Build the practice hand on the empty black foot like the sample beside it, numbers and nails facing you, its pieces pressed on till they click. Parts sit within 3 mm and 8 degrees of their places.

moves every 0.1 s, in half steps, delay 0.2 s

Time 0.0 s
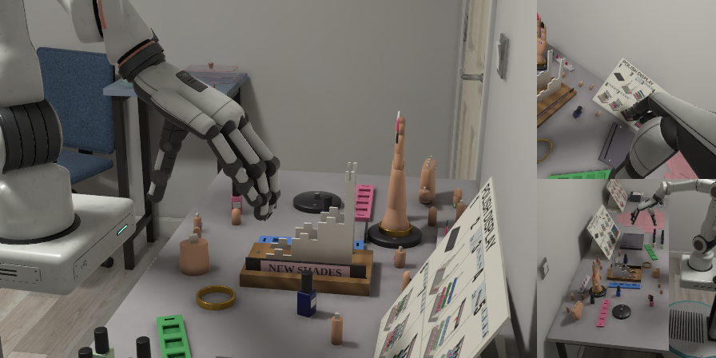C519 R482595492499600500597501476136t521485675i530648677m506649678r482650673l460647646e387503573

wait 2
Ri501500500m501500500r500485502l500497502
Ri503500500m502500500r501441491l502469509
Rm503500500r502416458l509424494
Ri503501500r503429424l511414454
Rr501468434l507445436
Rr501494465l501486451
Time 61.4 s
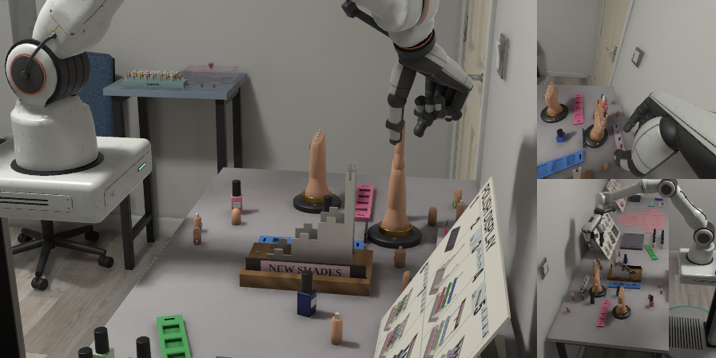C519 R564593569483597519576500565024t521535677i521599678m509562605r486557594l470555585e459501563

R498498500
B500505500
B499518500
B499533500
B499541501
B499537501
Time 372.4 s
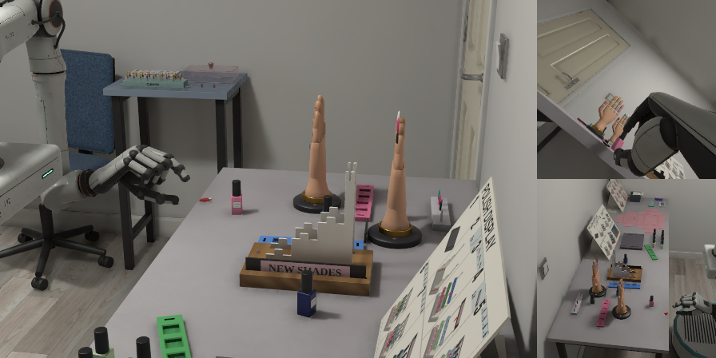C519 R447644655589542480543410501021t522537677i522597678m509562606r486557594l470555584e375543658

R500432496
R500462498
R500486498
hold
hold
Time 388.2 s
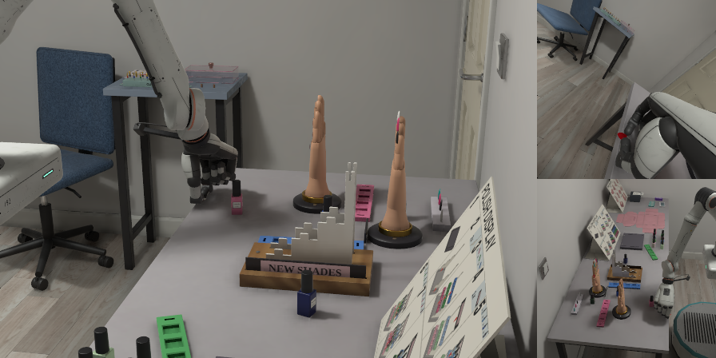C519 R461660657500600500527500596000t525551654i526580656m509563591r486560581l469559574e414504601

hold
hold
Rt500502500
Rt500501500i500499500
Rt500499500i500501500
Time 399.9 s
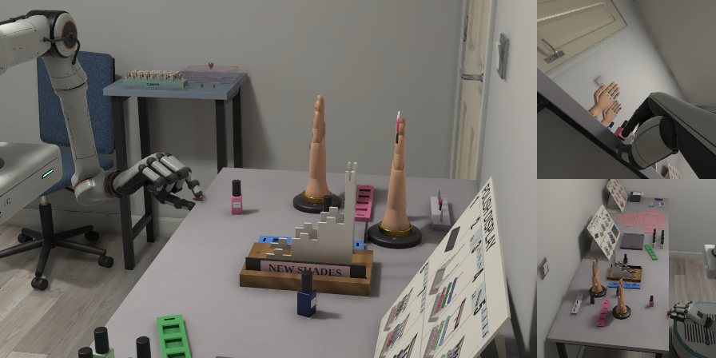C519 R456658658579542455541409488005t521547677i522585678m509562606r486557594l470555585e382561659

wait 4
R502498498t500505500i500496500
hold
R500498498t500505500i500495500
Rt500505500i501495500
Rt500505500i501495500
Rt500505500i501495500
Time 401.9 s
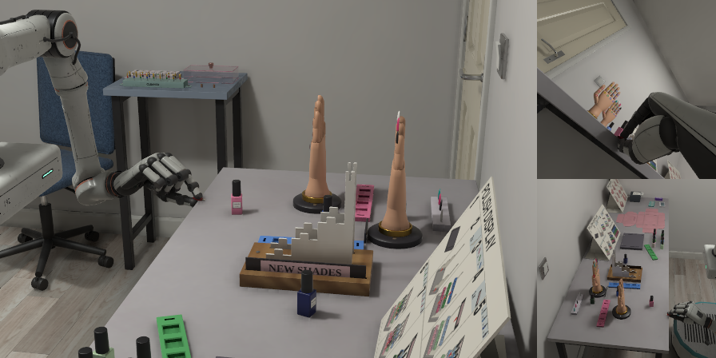C519 R456658658579541455540409488000t522557676i523578678m509562597r486557586l470557578e382561659

Rm500500496r499501496l500501497
Rm500500496
hold
Rm500501497r500502498l500501499
R500498498
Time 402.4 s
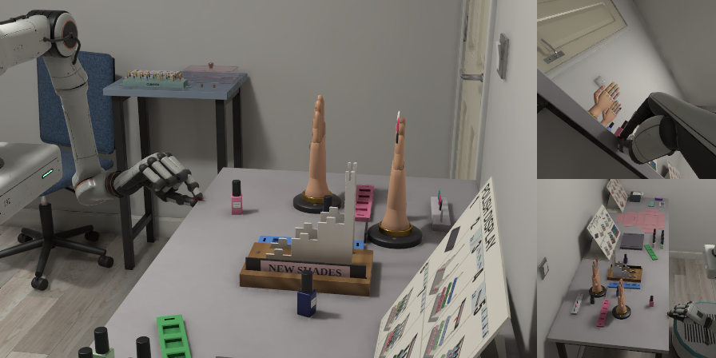C519 R456658658579541455540409488000t522557676i523578678m509562591r486558581l469558573e382561659

R500494498
R500492498
R500492498
R500490498
R498488498
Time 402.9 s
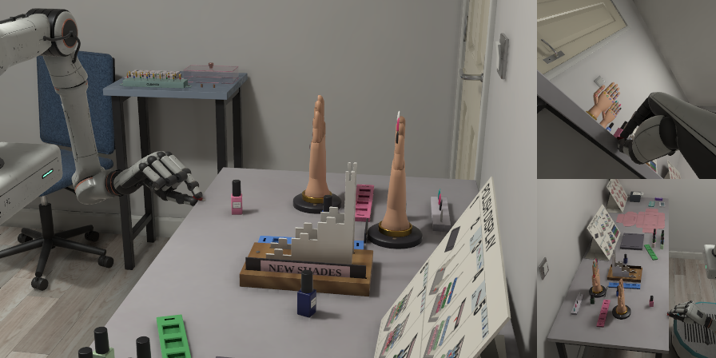C519 R456657658579541455541409488000t522557676i524577678m509563589r486560580l469559573e382560659

R498486498
R500484500
R500482498
R500482498
R500480498
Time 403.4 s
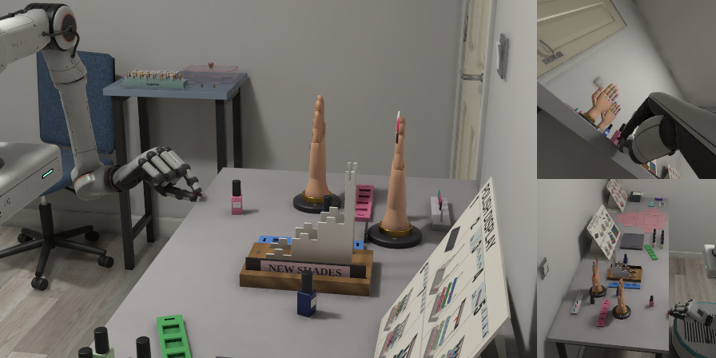C519 R456653658579542455541410488000t522557676i524577678m509563589r486560580l469559573e382556658

R502482498
R506482498
R510482498
R516484495
R520486493500500498500
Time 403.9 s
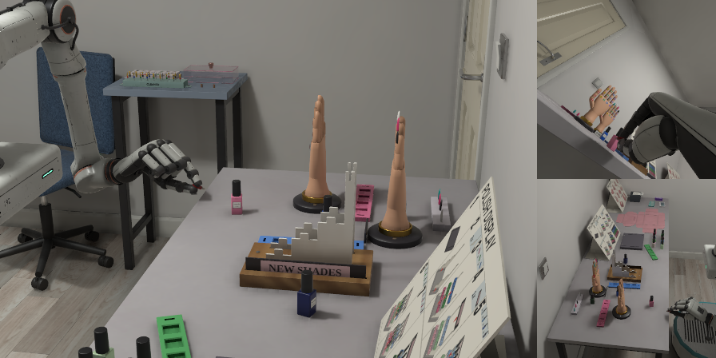C519 R457648658579542455541410488000t522557676i524577678m509563589r486560580l469559573e382552658

R522488495
R520490495
R514494495
R506496498
hold
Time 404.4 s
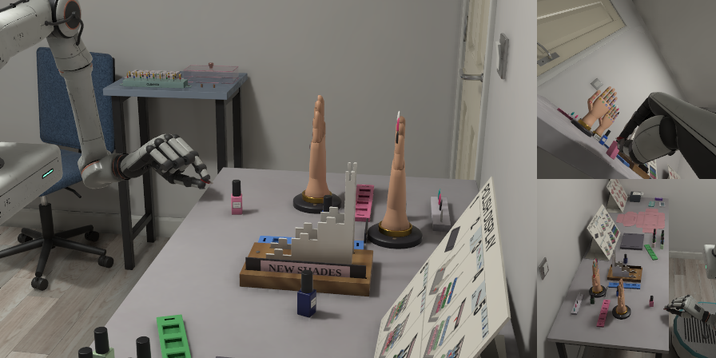C519 R462646657579541455540409488000t522557676i524577678m509563589r486560580l469559573e386550656

hold
R500500498t502507498m500501500r499501499
hold
R510498502502500510500
R524494509507500524500
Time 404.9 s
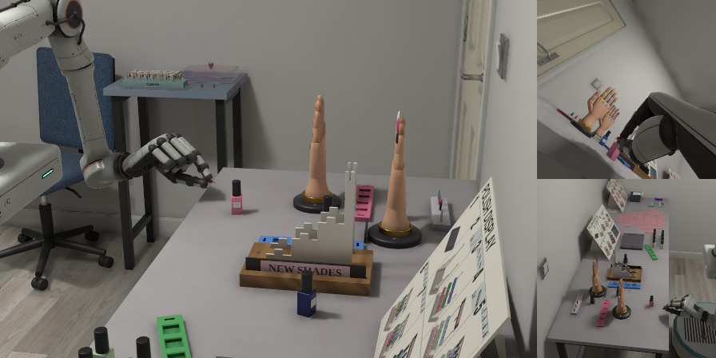C519 R463646657579541455540409488000t522557676i524577678m509564589r485561579l469559572e386550656

R539490514512500539500
R549490516514498549500
R555490519515498555500
R555490521513498555500
R557490523511500558500
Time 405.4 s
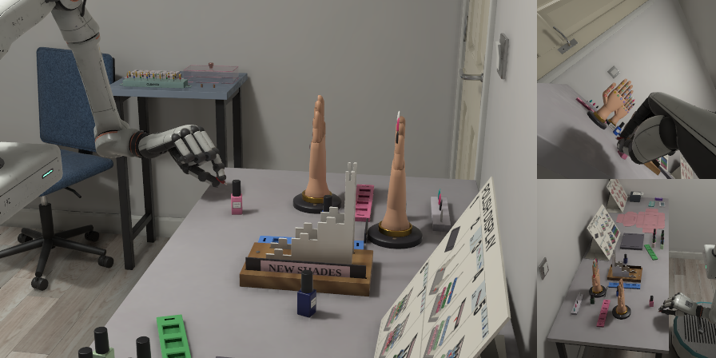C519 R473646661559570460569430481000t522557676i524577678m509564589r485561579l469559572e391530647

R559490521509500558500
R559492521507498558500
R559492521507498556500
R555492521506498550500
R547496518506498542500
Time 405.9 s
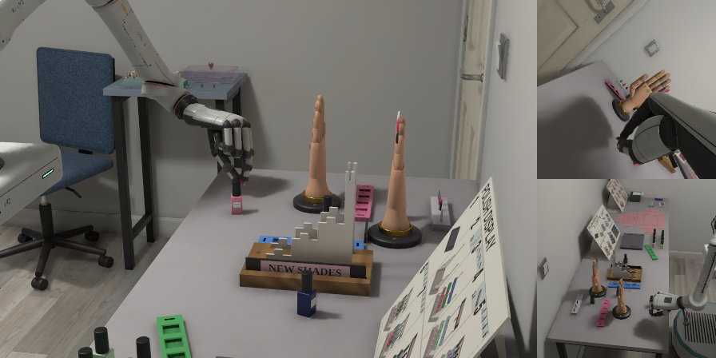C519 R487646668510593465595481477000t522557676i524577678m509564589r485561579l469559572e402519634

R529498511503498530500
R514498505503498516500
hold
hold
hold
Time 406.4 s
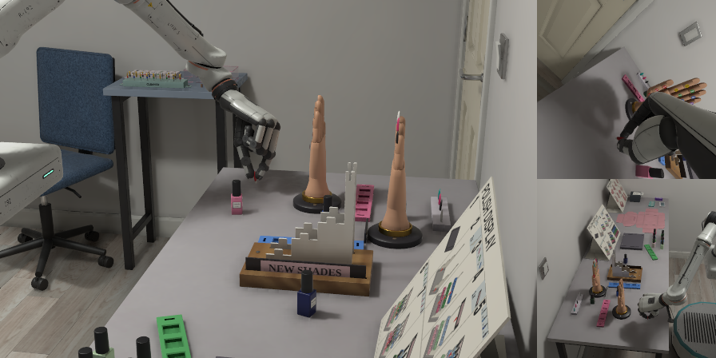C519 R492647671493594467597500478000t522557676i524577678m509564589r485561579l469559572e409522632

hold
R502508494502500502500
R506516492504500504500
R506518492504500504500
R500514496
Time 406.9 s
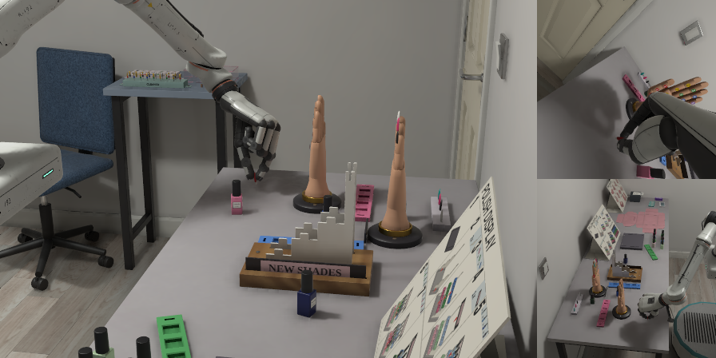C519 R493648670491594468597501478000t522557676i524577678m509564589r485561579l469559572e410523631

R496510498
R498508498
R498504498
hold
R498498500
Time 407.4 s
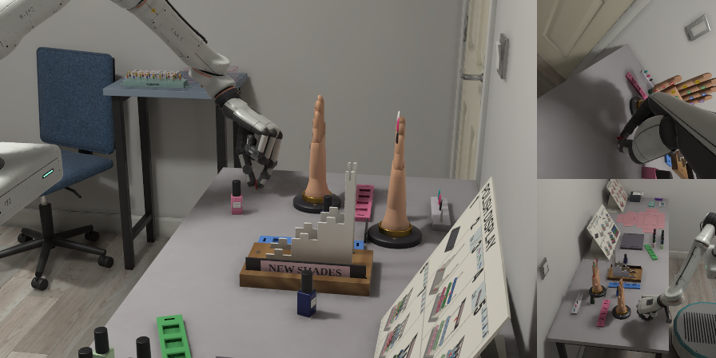C519 R493652670491595469597502478000t522557676i524577678m509564589r485561579l469559572e411524631

hold
hold
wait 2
Rt503507498
R498496498
hold
